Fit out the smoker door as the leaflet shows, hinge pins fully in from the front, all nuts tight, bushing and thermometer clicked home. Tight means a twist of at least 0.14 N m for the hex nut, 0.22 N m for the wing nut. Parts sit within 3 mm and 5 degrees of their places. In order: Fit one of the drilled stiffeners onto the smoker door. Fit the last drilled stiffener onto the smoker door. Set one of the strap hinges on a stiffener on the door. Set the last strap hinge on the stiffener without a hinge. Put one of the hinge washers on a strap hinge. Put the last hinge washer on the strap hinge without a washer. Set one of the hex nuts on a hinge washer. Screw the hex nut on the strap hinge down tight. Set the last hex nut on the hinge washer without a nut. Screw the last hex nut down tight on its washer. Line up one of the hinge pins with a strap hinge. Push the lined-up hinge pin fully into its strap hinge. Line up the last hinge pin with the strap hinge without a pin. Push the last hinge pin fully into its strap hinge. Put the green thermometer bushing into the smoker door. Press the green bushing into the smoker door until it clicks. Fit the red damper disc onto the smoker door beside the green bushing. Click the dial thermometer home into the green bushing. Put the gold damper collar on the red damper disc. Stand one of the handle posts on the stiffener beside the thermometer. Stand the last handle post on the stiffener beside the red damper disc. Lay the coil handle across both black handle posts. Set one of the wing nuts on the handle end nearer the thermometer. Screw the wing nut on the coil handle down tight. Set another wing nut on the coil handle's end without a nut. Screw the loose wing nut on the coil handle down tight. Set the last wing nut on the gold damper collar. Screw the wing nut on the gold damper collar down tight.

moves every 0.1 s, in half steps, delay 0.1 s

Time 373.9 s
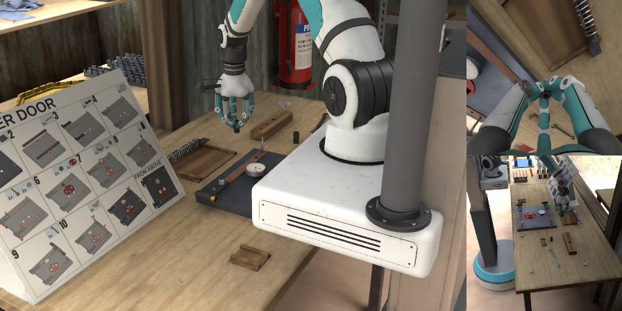C526 R496645603499600501557500582014t500492646i512496644m511515646r488515646l487496644e525519530

R579488473498562498500
R560492479500548500500
R539498485500532500500t501505498i499500499m495496497r503497498l502500499
R523504490500518498500t501504499i500499500m496497498r502498499l501500500
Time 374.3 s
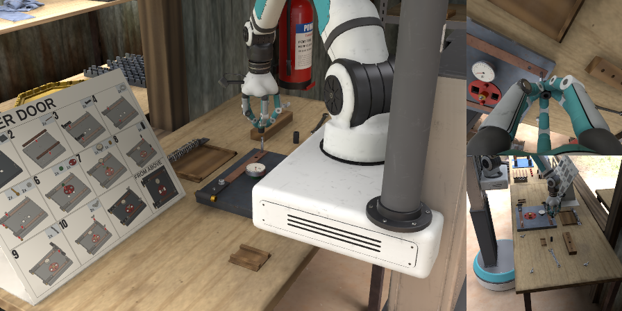C526 R511644598499600500586501550014t500492646i512496644m511515645r488515646l487496644e533512526

R510504495500508498500t501504499
Rt501504498
Rt501504497
hold
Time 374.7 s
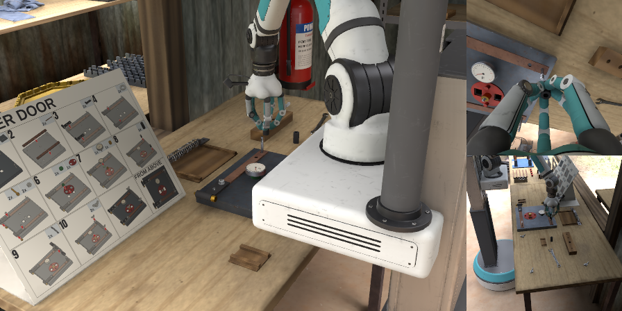C526 R513645597500600500589500545015t500492646i513496644m511515646r488516646l487496644e534511526

hold
hold
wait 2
R500498496
hold
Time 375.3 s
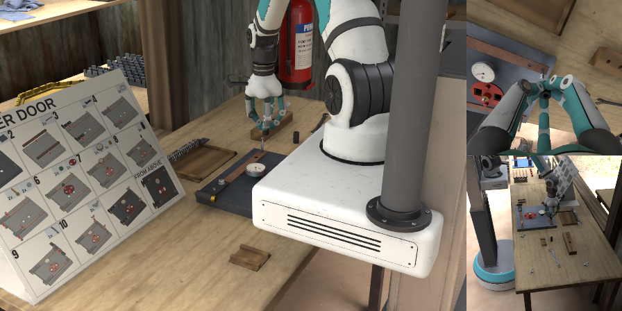C526 R513645597500600500589500546015t500492646i513496644m511515646r488516646l487496644e534511526

hold
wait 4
R495492494
R487490491
R489496491
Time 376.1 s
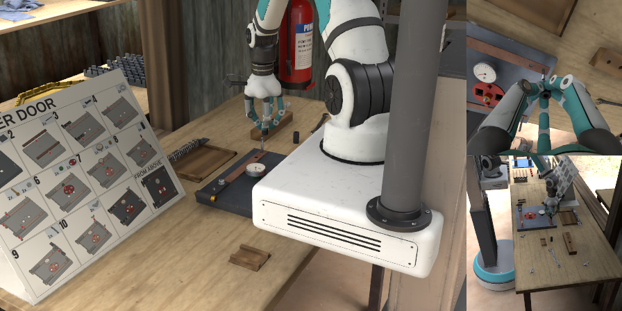C526 R512644597500600500589500546015t500492646i513496644m511515646r488516646l487496644e534511526

R494502496
R498504498
Rt501504498r503497498
R500498498
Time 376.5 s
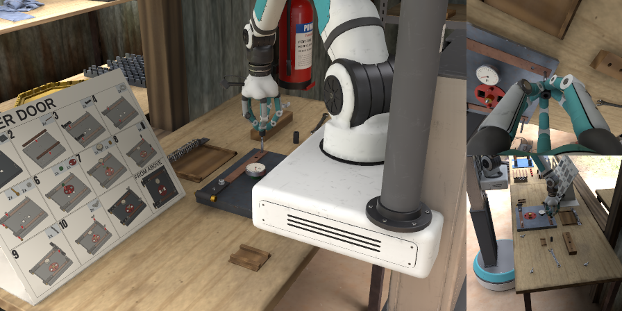C526 R511645596500600500589500546015t500492646i513496644m511515646r488516646l487496644e533511526

hold
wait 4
R500498496
R500500496498500500500
R500504498
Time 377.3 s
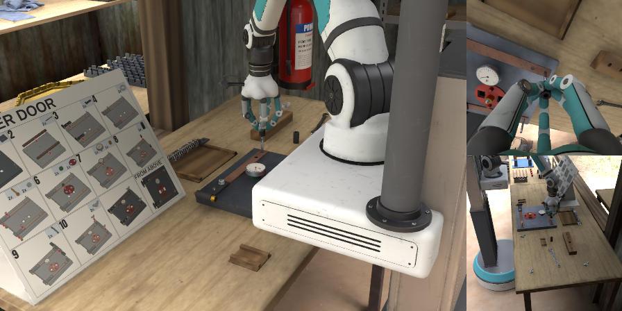C526 R511645596500600500589500546015t500492646i513496644m511515646r488516646l487496644e533511526

R500506498
R500506496
R500506496
R502504498
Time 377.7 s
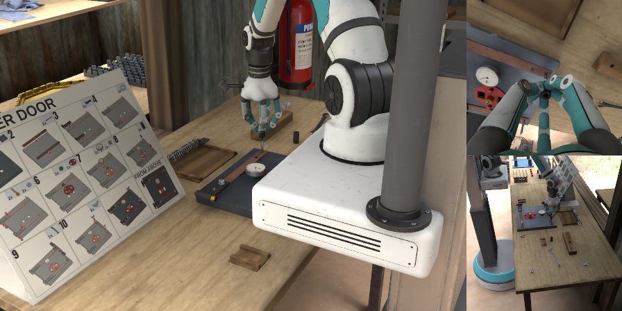C526 R511646596500600499589500546015t500492646i513496644m511515646r488516646l487496644e532512526

hold
hold
hold
R500512498502500502500
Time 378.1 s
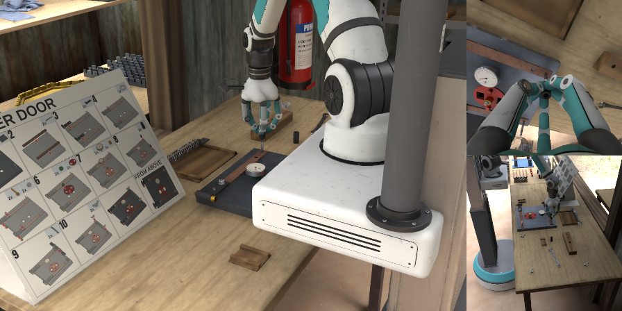C526 R511647596500600499589500546015t500492646i513496644m511515646r488516646l487496644e532512527

R500526498
R502532496
R500532498
R500530498
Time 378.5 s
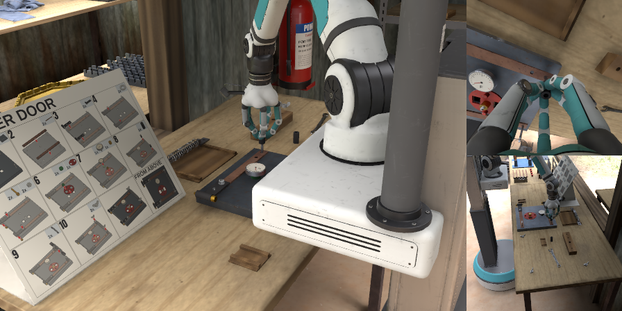C526 R511652596499600500589501546015t500492646i513496644m511515646r488516646l487496644e532515529

R500524498
R502516498
R502508498
hold
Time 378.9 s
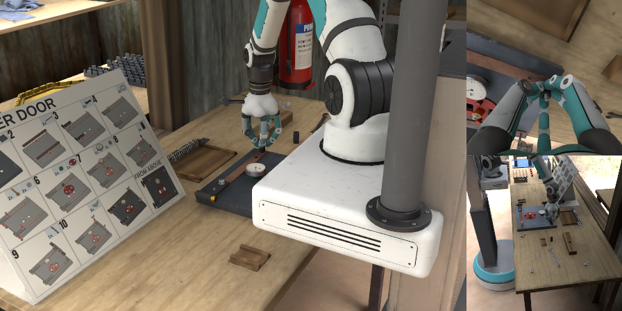C526 R511658596499600500589501546015t500492646i513496644m511515646r488516646l487496644e531518532

hold
R500498498
hold
Rt501503499m497497498r502498499l501500499
Rt500501500m499499500r501499500l501500500
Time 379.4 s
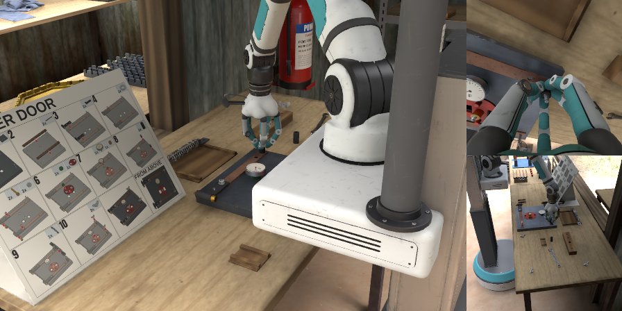C526 R511658596499600500589501546015t500492646i513496644m511515646r488516646l487496644e531518532

Rt500499500i501500500m500501500r500501500l499500500
Rm500501500r500501500
R500496498i501500500m500501500r499501500l499500500
R500482498t500499500i501499500m501501500r499501500l499500500
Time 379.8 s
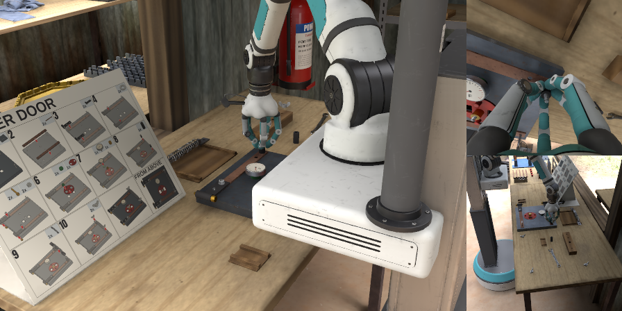C526 R510658596499600500589501546017t500490646i514495644m512516646r488516646l486496645e531518532

R504466500500498500500t500496500i503499500m502502500r498503500l497499500
R517456513500484500500t500490500i508497501m504506500r496506500l493497501
R535458533500468500500t500485500i512496502m506509500r494509500l488496501
R555474559500448500500t500487500i511497502
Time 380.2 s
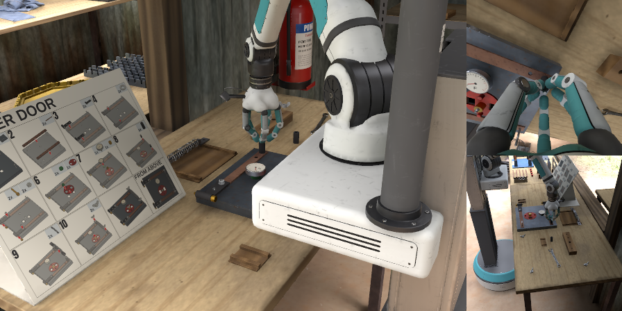C526 R512652597499600500587501550024t500486646i517494644m514518646r486519646l483495645e532515530

R570490576500432500500m503504500r497504500l493498501
R577498585500428498500i503499500r500501500l498499501
R579498585502426498500i500500501m499499500r501499500
R574502579502426500500i498500500
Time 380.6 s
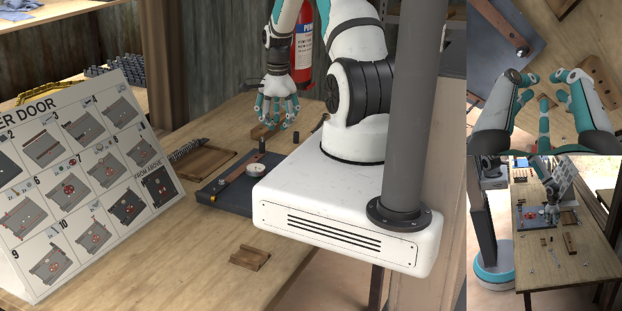C526 R525649613500600499556501583043t500474646i527491646m518525646r481526646l474492646e539521536

R566508568500432500500m498498500r502498500
R542524544500446498500m498498500r502498500
R518538520502462498500r502497500
R504538504502480500500
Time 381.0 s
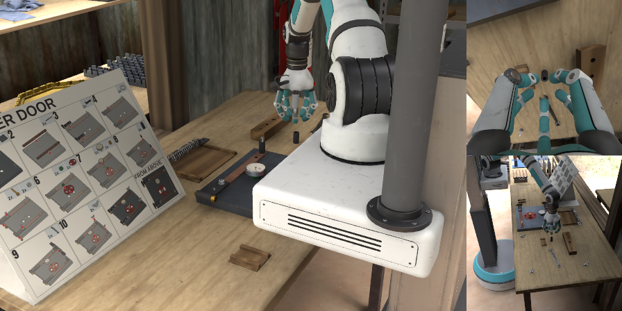C526 R539652628500600499510501599040t500473646i526491646m517523646r483524646l474491646e545531544

R502528498
R502514496
hold
hold
